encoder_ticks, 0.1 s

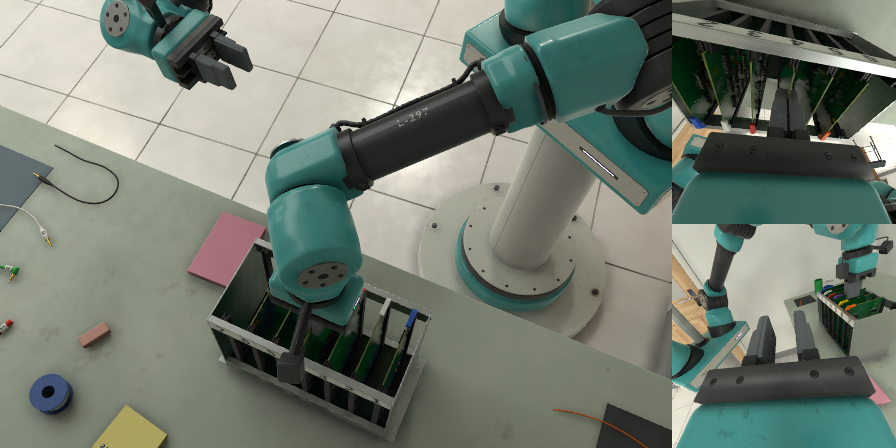R joints 14 48 84 -121 -104 51, 671 -200 284, -29 95 13, 95 30 -7, 26. L joints -15 54 64 -21 68 52, 771 122 184, 1 0 -100, 46 -89 0, 1. Camera 939 375 922, -31 -40 -86, -79 61 0
2209,2599,3003,676,864,2625,26,1873,2663,2782,1807,2822,2640,1

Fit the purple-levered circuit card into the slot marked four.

2209,2599,3002,676,864,2625,26,1874,2666,2781,1806,2819,2639,0
